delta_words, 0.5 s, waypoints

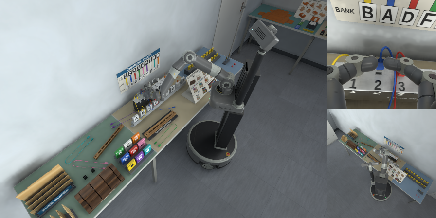R -217 1264 1284, -66 42 62, 66 -6 75, 8, tips 0 -18 158, 30 119 161, 0 13 161, -30 120 161. Base. Camera 1442, 0 76 65, 100 0 0

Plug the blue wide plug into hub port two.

R right 2 down 9 near 1 tipnear 1 tipleft 2 close 8t500507495i500504497m500489494r500504497 B500500500
